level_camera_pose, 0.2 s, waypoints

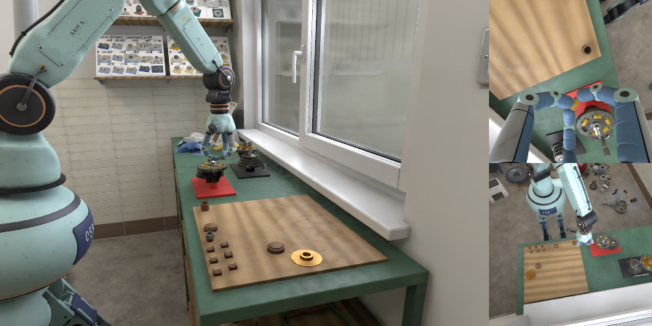R -77 245 971, 0 100 0, -76 0 64, 13, tips 0 -4 130, 19 8 132, -18 8 132. Base. Camera 403, 0 26 97, 100 2 0
R481561493500600500424500564013t500500500i500500500m500500500 B500500500

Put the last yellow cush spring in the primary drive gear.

R481561504500600500406500535000i492498496m508498496
